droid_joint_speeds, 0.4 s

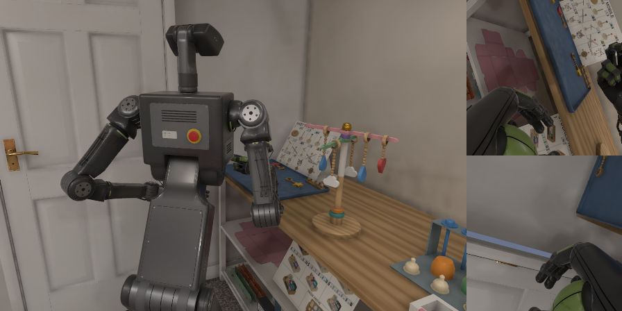R joints -23 12 0 124 94 -50 33, 326 -61 1005, -2 97 23, 96 9 -26, 31, tips 15 24 125, 23 70 125, 6 70 125, -10 41 66, -21 39 59. L joints -41 26 -20 121 94 -27 12, 190 12 871, -6 -100 -1, -91 5 40, 30, tips 15 -24 125, 24 -70 125, 7 -69 125, -10 -40 66, -22 -39 59. Torso joints 475. Base. Camera -979 -397 1383, 94 23 -27, 23 -97 0

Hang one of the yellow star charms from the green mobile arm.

[-0.03, 0.00, 0.01, 0.02, 0.01, 0.00, -0.02, 0.68, 0.000, 0.000, 0.000, 0.000, 0.000, 0.000, 0.000, 0.000, 0.000, 0.000, 0.000, 0.000, 0.000, 0.000, 0.000, -0.03, -0.01, 0.00, 0.02, 0.00, 0.00, -0.03, 0.68, 0.000, 0.000, 0.000, 0.000, 0.000, 0.000, 0.000, 0.000, 0.000, 0.000, 0.000, 0.000, 0.000, 0.000, 0.000, 0.000, 0.257, 0.106, 0.504]
